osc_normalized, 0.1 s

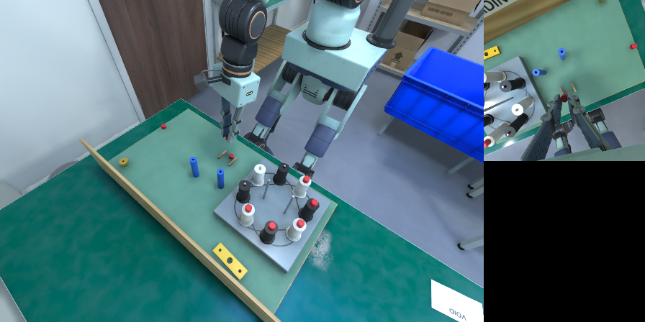R 435 -45 144, 10 -2 -99, -16 -99 0, 15. Base. Camera 760 233 589, -49 -34 -80, -63 77 6

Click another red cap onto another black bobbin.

[-0.029, 0.140, 0.026, 0.002, 0.001, 0.103, 0.99, 0.000, 0.000, 0.000]
